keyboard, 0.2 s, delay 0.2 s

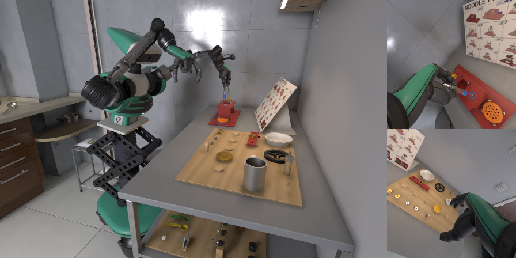R -28 117 903, 5 100 -2, 95 -5 -29, 79, tips 15 0 124, 24 93 126, 7 94 125, -10 40 66, -21 39 60. L 200 213 1377, 1 100 0, -60 0 -80, 7, tips 15 -36 124, 23 -58 125, 5 -59 125, -10 -42 56, -22 -42 51. Base. Camera 447, 0 35 94, 100 0 0

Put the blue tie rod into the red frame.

L> x7
